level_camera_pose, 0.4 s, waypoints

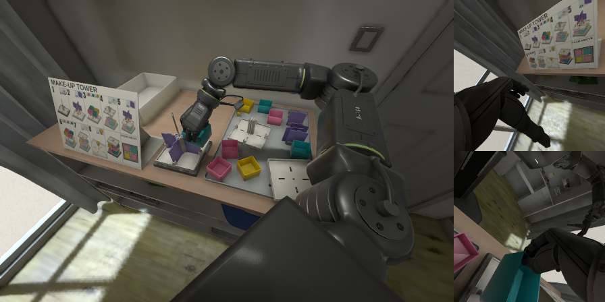R -101 331 342, -31 93 18, -48 1 -88, 0, tips 12 35 103, 20 43 105, 6 45 105, -9 35 47, -18 35 43. L -485 279 115, 0 100 0, 61 0 -79, 81, tips 13 10 103, 18 -89 104, 3 -90 105, -11 -90 102, -24 -88 86. Base. Head -38 49. Camera 527, 0 75 66, 100 0 0
R475583335469593518452501412000t500500500i500500500m500500500r500500500l500500500 L379570279500600500561500421081t500500500i500500500m500500500r500500500l500500500 B500500500 E500500

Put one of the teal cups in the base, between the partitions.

R464597328467594510477502403000t508540469i494479487m497479486
